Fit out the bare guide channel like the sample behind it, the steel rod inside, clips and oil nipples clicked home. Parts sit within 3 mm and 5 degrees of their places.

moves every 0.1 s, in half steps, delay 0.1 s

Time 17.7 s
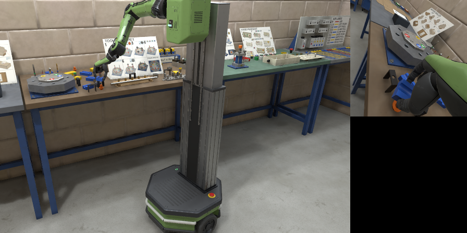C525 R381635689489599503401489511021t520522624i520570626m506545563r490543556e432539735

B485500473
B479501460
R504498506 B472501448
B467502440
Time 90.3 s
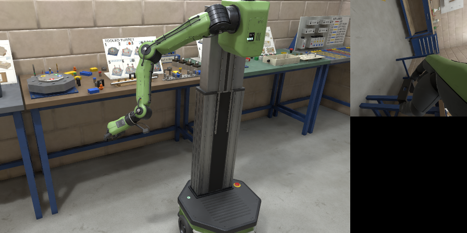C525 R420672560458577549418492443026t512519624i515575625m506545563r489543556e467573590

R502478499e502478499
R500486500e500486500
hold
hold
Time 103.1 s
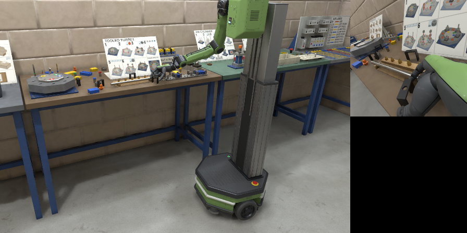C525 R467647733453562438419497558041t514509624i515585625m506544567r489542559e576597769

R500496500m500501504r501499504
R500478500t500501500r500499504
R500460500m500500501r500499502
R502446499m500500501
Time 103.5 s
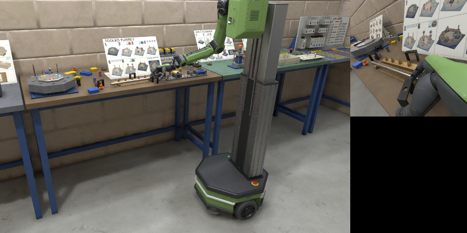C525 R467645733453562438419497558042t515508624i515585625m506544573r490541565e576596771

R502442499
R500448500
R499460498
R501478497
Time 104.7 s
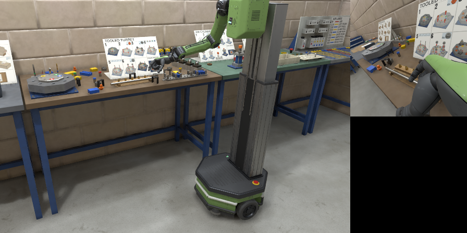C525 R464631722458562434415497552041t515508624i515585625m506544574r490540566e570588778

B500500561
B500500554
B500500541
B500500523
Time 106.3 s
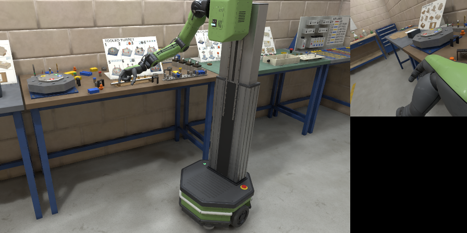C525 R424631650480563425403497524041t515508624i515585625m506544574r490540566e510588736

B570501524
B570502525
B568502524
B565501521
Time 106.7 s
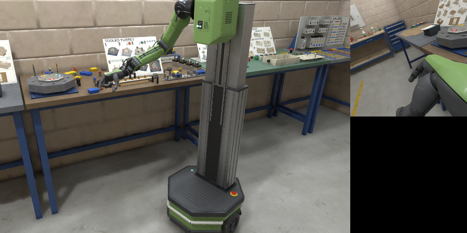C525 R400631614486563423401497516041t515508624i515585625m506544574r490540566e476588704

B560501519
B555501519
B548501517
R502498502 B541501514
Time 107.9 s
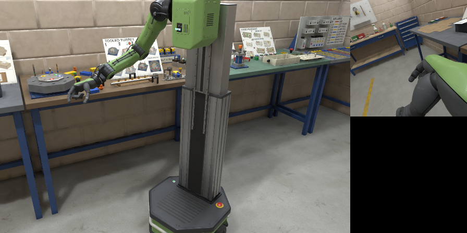C525 R379631576492562422400497508041t515508624i515585625m506544574r490540566e447588671

R491482502509494506500t500502500i500497500 B500500500
R487464511519490515500t500504500i500496500
R477458527534488521500t501513499i501487499m500500498r500500498
R467462541546490524500t500503500i500497500m499500500r500500501
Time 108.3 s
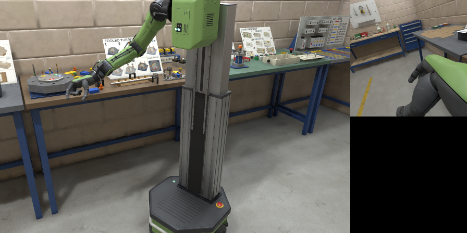C525 R376626577491569428401490502036t515511624i515582625m506544574r490540566e443584673

R460468554554496524500t500499500i500502500m500500501r500500501
R457476564558502523500m500500501
R455484575559510519500
R454490585558516516500t500499500
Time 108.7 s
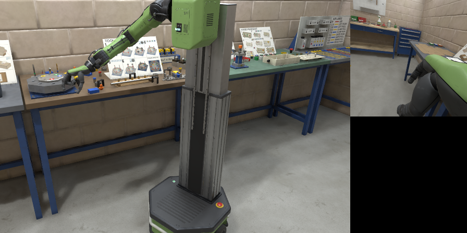C525 R367621591478589461404473493034t515513624i515580625m506544574r490540566e432570678

R456494594555522512500
R456498600554528507500
R462502604549532504500
R466504605546536499500
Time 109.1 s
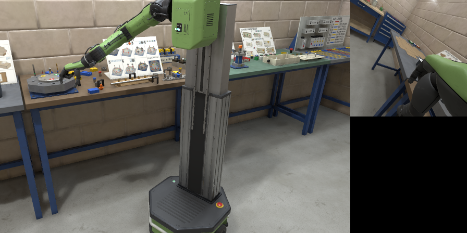C525 R357620614468595504405468498035t515513624i515581625m506544574r490540566e428564678

R467504609540542496500
R473508611535548492500
R475508609530552489500
R480510606524556487500
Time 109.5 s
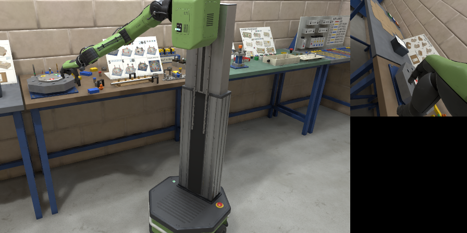C525 R351622638479590539407470519035t515513624i515581625m506544574r490540566e427568675

R486512598518558486500
R492514589513560483500
R501516579509560480500
R511518573506558477500
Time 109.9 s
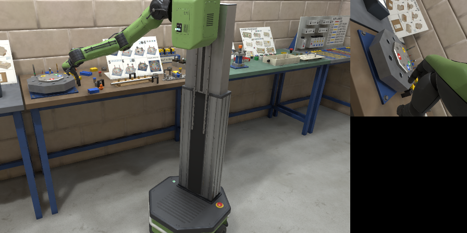C525 R349624659510584552419476554035t515513624i515581625m506544574r490540566e424574666

R525526566503556472500
R538534561501550469500
R553550550500534467500
R560562540499518469500
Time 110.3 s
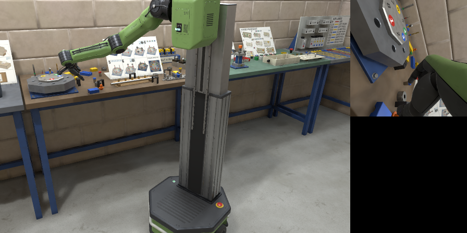C525 R358632674551575542444492582035t515513624i515581625m506544574r490540566e417576651

R548560522499504479500
R532546506499496489500
R515526499
R504508499
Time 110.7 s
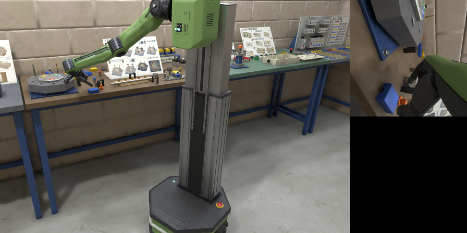C525 R366642677559570541444499583035t515513624i515581625m506544574r490540566e419579649

hold
hold
R505518497498498500500
R511536497496498501500
R515540498
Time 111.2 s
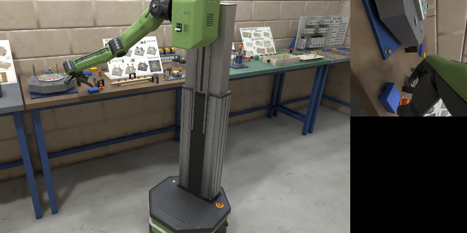C525 R367645676559570541443500582035t515513624i515581625m506544574r490540566e420581649

R514534501498498501500
R515528506
R515520508500500500500
R509510506
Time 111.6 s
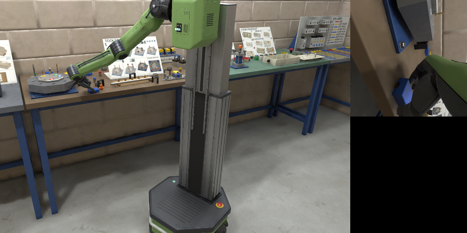C525 R370651677558571540442501582035t515513624i515581625m506544574r490540566e422583648

hold
R500500500
Rt500505500i500496500
Ri500495500
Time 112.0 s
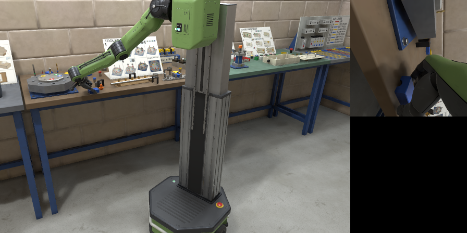C525 R371653678558571540443500582034t515513624i515581625m506544574r490540566e422583648

Rt500505500i500495500
Rt500504500i500495500
Rt500503500i500495500
Rt500503500i500496500
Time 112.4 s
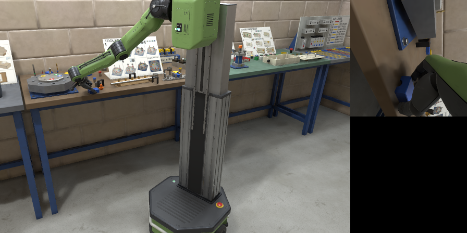C525 R371653678558571540443500582025t515519624i515574625m506544574r490540566e422583648

Rt500504500i500496500
Rt500503500
Rt500511498i501488498m500500498r500500498
Rt501519495i502480494m500500497r500500497
R500496500t502522494i503478493m500500497r500500497
R500482500504500499500t502524494i504477493m500500497r500500497
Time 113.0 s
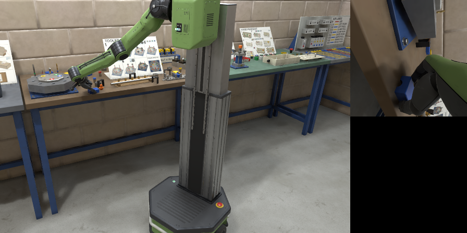C525 R371653678558571540443500582021t515521624i515570625m506544572r490540564e422583648

R500464498507500498500m500500497r500500497
R500452498509502496500m500500497r500500497
R500448498509502496500i502478494m500500497r500500497
R500448500509500496500
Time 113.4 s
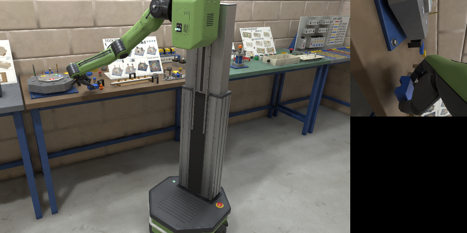C525 R371643678560567544443497582021t515521624i517570625m506544567r490540560e422581652

R500448500509500496500m500500497r500501497
R500452500507502496500
R502460500507502498500
R502476499i502477493m500501498r500501499
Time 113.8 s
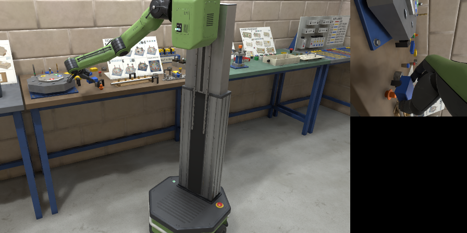C525 R370634678562563547444494582021t515522624i516571625m506544565r490541557e422579654

hold
R500498500
Rr500501499
B499500499
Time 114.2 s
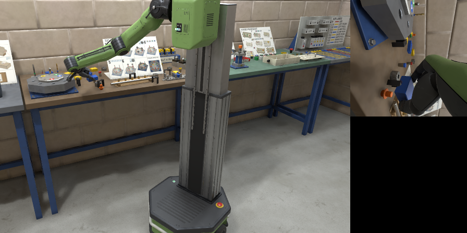C525 R371632678562562548444493582021t515522624i515571625m506545563r490542556e422579655

B495500491
B487500476
B478501459
R506500510 B470501446
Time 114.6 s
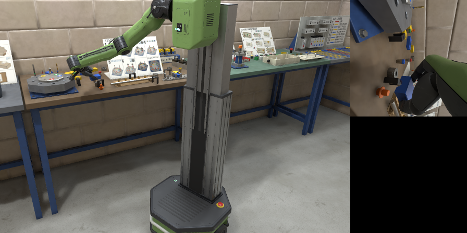C525 R376632686564562545447492585021t515522624i515571625m506545563r490543555e425578660

R506500509500502500500 B464502437
B461502432
R502498498500500500500 B461502431
B463502436
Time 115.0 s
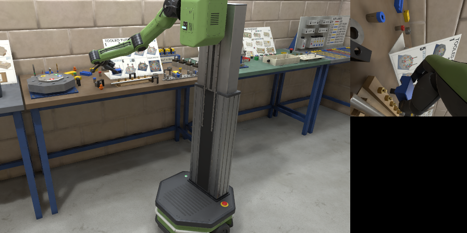C525 R405633726572562531465493594021t515522624i515571625m506545563r490543555e445578688

B468502444
B475501456
R498498496 B485501472
R495498493 B494500489
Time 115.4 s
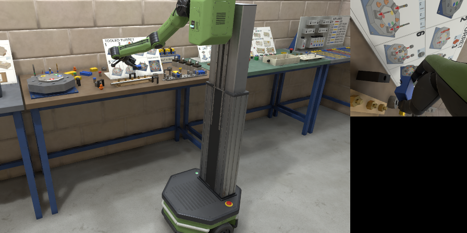C525 R434632752576562520480493598021t515522624i515571625m506545563r490543555e470578710

R493498491
hold
hold
hold
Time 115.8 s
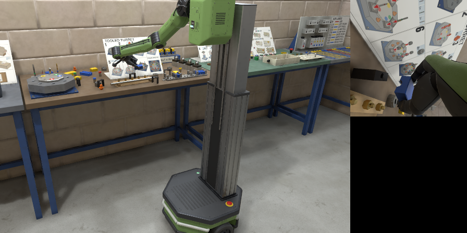C525 R434632752576562519481493598021t515522624i515571625m506545563r490543555e473578712

hold
hold
hold
R481488505504498512500
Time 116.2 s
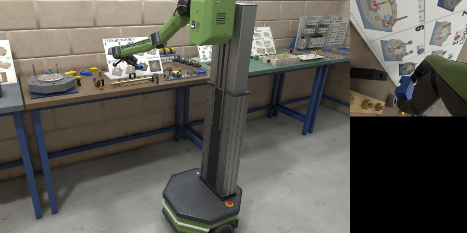C525 R435632753576562519481493598021t515522624i515571625m506545563r490543555e473578712

R461476512510496523500
R439472514512488537500
R425476510514480548500
R420480505513470553500
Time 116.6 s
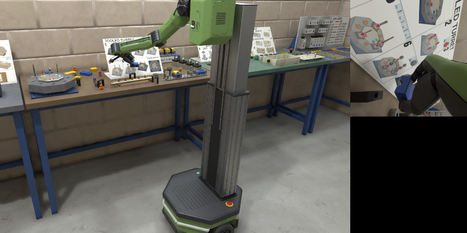C525 R424628755560575528477482596021t515522624i515571625m506545563r490543555e473576714

R423486498510464551500
R427490489504460548500
R430494483499456547500
R431496475493456548500
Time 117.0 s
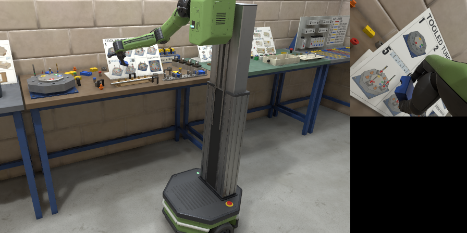C525 R406626755519588544462466586021t515522624i515571625m506545563r490543555e478573721

R432498470487456547500
R434500468479460544500
R436504468470464543500
R442508467460470543500
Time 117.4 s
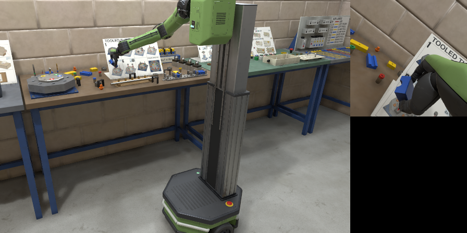C525 R388626747472592528449461576021t515522624i515571625m506545563r490543555e483565729

R451512469454478540500
R461516472449484535500
R472522474446490531500
R482530477446498527500
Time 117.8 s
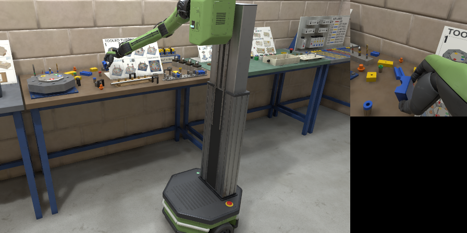C525 R379629740449586495447473581021t515522624i515571625m506545563r490543555e484564730

R491536479447506523500
R499540484460508515500
R507540491473508506500
R505524495486506502500
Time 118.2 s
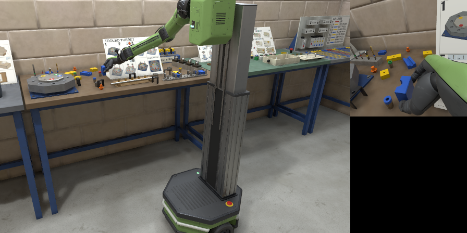C525 R378636735437572470452495588021t515522624i515571625m506545563r490543555e486571726

Rt503523494
hold
hold
R498516498502502498500
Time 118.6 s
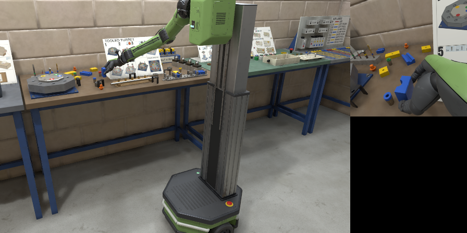C525 R378638735436570468454498589021t516522624i515570625m506545563r490543555e486573725

R493534495
R491542493
R491534493502500498500
R495520497
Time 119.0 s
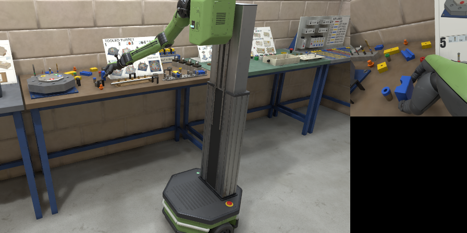C525 R376646734437571470455498589021t516522624i515570625m506545563r490543555e483580718

hold
hold
hold
hold
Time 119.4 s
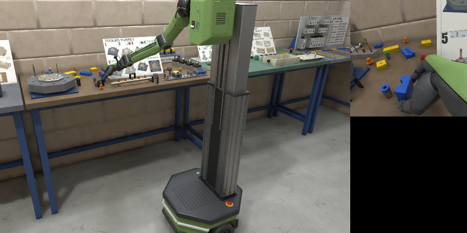C525 R376647734437571470455498589021t516522624i515570625m506545563r490543555e483581717

R500502498
R500504498498500500500
R500506498
R500506500
R500506500
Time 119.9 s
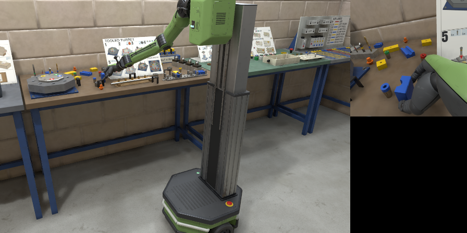C525 R376648733437571469455499589021t516522624i515570625m506545563r490543555e482581716

R500506500
R500508498
R500510498
R500500500
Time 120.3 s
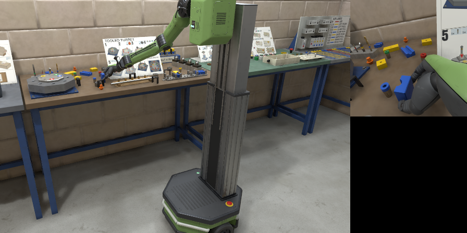C525 R376648733437571469455499589021t517521624i515570625m506545563r490543555e482582715

R500500500
hold
Rt500523494
hold
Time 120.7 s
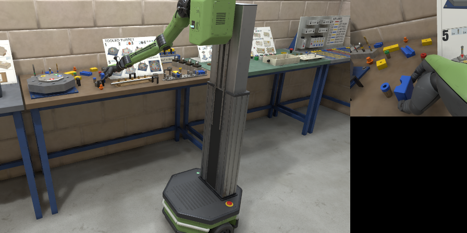C525 R376648733437571469455499589021t517521624i515570625m506545563r490543555e482582715

hold
Rt500518496i502483496
Rt500506499i500494499
Rt500499500i500501500
Rt500498500i500502500
Rt500497500i500503500
Rt500496500i500503500
Rt499493500i500508500m500499505r500498505
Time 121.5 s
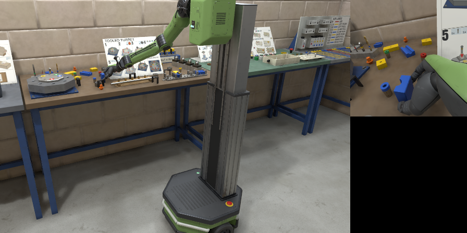C525 R376649733437571469455499589025t516519624i515573625m506545563r490543555e482582715

Rm500498507r500499505
Rm500499507r500499505
Rm500500506r500499506
R500496500
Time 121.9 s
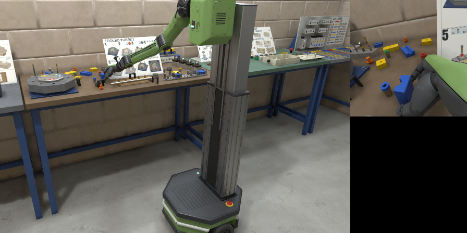C525 R376648733437571469455499589035t516512624i515581625m506543570r490541560e482582715

R500480500500502500500r500499504
R502460500500502502500m500500501
R502442500501500504500r500500501
R502436500501500504500
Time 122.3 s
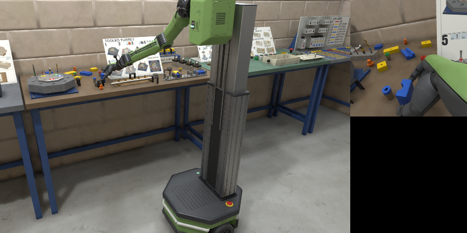C525 R376644733436571470456499590036t516512624i515581625m506543573r490540566e483579719

R502442500
R500454498500500502500
R500474498
hold
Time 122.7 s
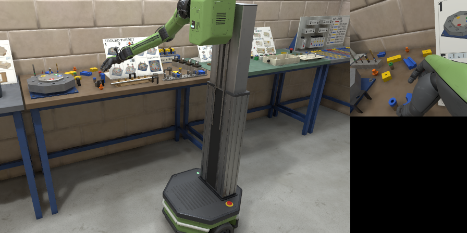C525 R376632733434569470456497590036t515512624i515581625m506543574r490540566e485570727

hold
hold
R494480503508496499500
R491460508516494497500
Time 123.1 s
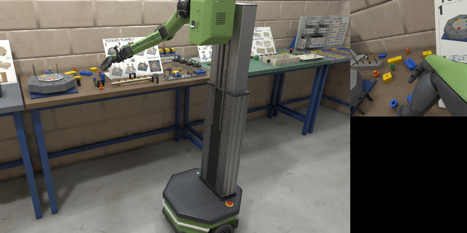C525 R376631733434569470456496590036t515512624i515581625m506543574r490540566e485568728

R494446515529496493500
R503444522541500489500
R514448526546508484500
R525460530548514482500
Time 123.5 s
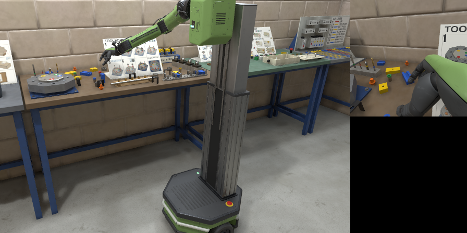C525 R376620738439578488454478586036t515512624i515581625m506543574r490540566e483559732

R535474531544516481500
R541486528536518482500
R538502520522516486500
R530514511511512490500
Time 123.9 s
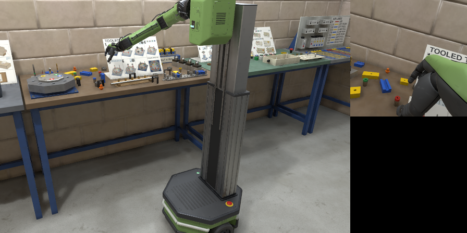C525 R385615746452585520460458582036t515512624i515581625m506543574r490540566e482553734

R517512505
hold
hold
hold
B503500499
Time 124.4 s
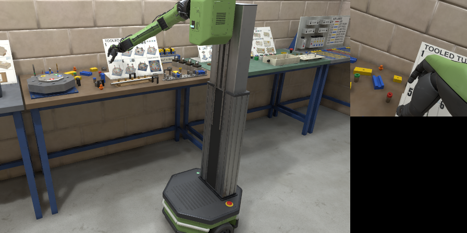C525 R387617747454586522462458582036t515512624i515581625m506543574r490540566e483554734

B511500498
B523500495
B534500493
B545500491
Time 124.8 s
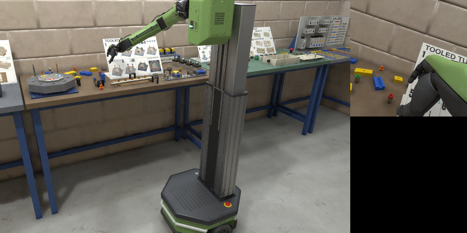C525 R384617746454586522462458583036t515512624i515581625m506543574r490540566e479554732

B553500490
B560499488
B564499486
B566499487
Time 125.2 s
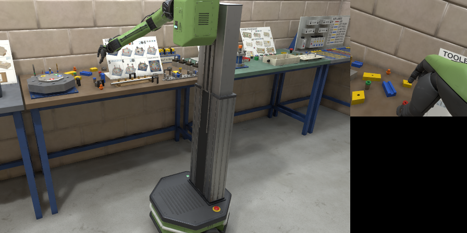C525 R368617741455586524465458584036t515512624i515581625m506543574r490540566e463554725

B565499488
B562499488
R502500500 B557499489
B550500490
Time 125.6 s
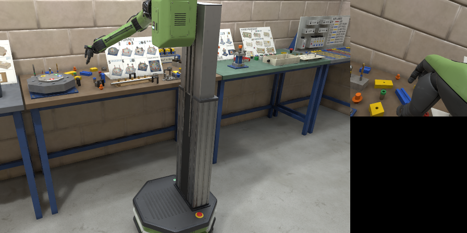C525 R346617736456586526468458585036t515512624i515581625m506543574r490540566e441554716

B541500492
B530500493
B518500495
hold
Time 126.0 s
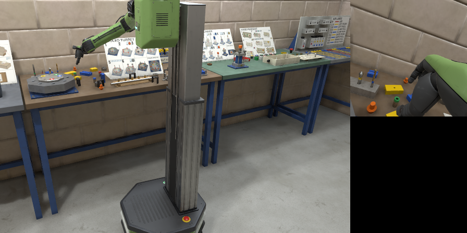C525 R332617733457586527470458586036t515512624i515581625m506543574r490540566e427554710

hold
hold
hold
hold
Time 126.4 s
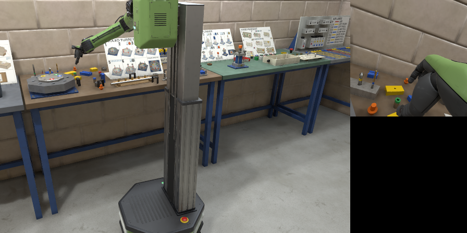C525 R332617733456586527471458586036t515512624i515581625m506543574r490540566e426554710

hold
hold
hold
R506496500508500492500
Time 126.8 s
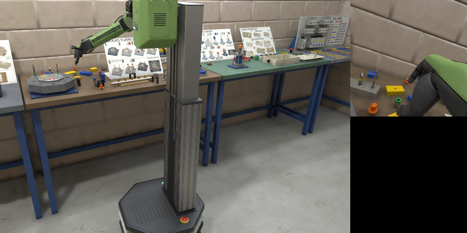C525 R332617733457586527471458586036t515512624i515581625m506543574r490540566e426554710

R513494501517500479500
R523496502526502466500
R536498503528506457500
R546504502526510449500
